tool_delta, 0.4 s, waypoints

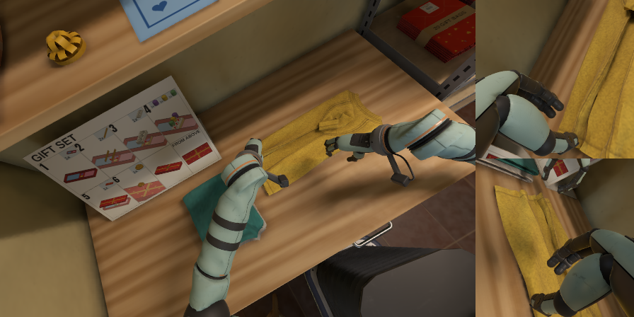R 179 564 206, -2 100 2, -90 -3 43, 37, tips 12 15 104, 18 64 105, 4 64 105. L -41 568 216, 0 100 4, -2 4 -100, 30, tips 13 -18 105, 18 -60 106, 3 -61 105. Base. Camera 655, -16 92 35, 99 17 0

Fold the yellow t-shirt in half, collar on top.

R587604517499502453502t500499500i500501500m500501500 L480466517500501553508t500504500i500496500m500496500 B500500500
